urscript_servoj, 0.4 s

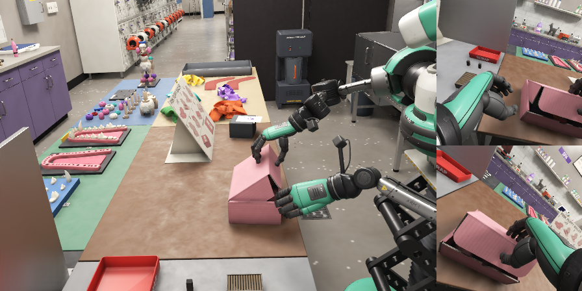R joints 76 29 -75 113 26 -90 77, 528 -10 951, 21 0 -98, 98 -2 21, 45, tips 15 18 124, 21 78 125, 4 79 125, -12 75 122, -28 77 110. L joints -4 53 -3 135 29 -48 88, 483 187 938, 38 -67 -64, -89 -46 -4, 30, tips 15 -24 125, 21 -69 126, 4 -69 125, -13 -69 121, -27 -72 109. Torso joints 240. Base. Camera 564 1059 1476, 10 -91 -40, -99 -9 -5
servoj([1.3306, 0.5046, -1.3168, 1.9713, 0.4520, -1.5752, 1.3365]) # right
rq_move(136) # right
set_thumb([0.015, 0.018, 0.124]) # right
set_index([0.021, 0.078, 0.125]) # right
set_middle([0.004, 0.079, 0.125]) # right
set_ring([-0.012, 0.075, 0.122]) # right
set_little([-0.028, 0.077, 0.110]) # right
servoj([-0.0631, 0.9321, -0.0453, 2.3576, 0.5148, -0.8356, 1.5398]) # left
rq_move(174) # left
set_thumb([0.015, -0.024, 0.125]) # left
set_index([0.021, -0.069, 0.126]) # left
set_middle([0.004, -0.069, 0.125]) # left
set_ring([-0.013, -0.069, 0.121]) # left
set_little([-0.027, -0.072, 0.109]) # left
set_torso([0.240])
set_base([0.000, 0.000, 0.0000])

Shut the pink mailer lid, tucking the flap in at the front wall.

servoj([1.2810, 0.5362, -1.4146, 2.0468, 0.1844, -1.5424, 1.4417]) # right
rq_move(190) # right
set_thumb([0.015, 0.025, 0.124]) # right
set_index([0.021, 0.072, 0.125]) # right
set_middle([0.004, 0.074, 0.125]) # right
set_ring([-0.012, 0.070, 0.122]) # right
set_little([-0.028, 0.073, 0.109]) # right
servoj([-0.0611, 0.9321, -0.0465, 2.3570, 0.5149, -0.8366, 1.5400]) # left
rq_move(175) # left
set_index([0.021, -0.070, 0.126]) # left
set_middle([0.004, -0.070, 0.125]) # left
set_base([0.000, 0.000, -0.0001])
